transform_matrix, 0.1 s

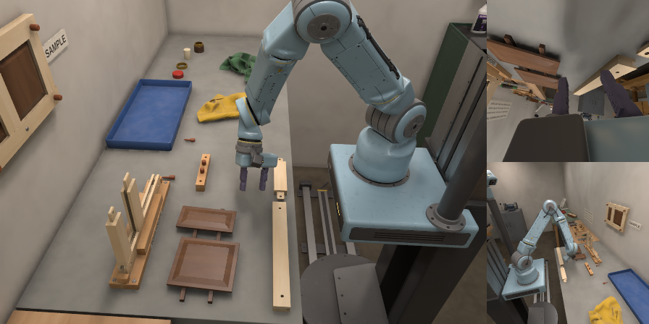R 432 121 76, 6 48 -88, -89 -37 -27, 45. Base. Camera 408 843 745, 3 -77 -63, -100 -6 2
matrix: 0.450 -0.891 0.064 0.432 -0.798 -0.369 0.477 0.121 -0.401 -0.265 -0.877 0.076; gripper: 0.045
base: 0.000 0.000 0.000

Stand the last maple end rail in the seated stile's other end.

matrix: 0.279 -0.960 0.015 0.398 -0.780 -0.217 0.587 0.079 -0.560 -0.176 -0.809 0.071
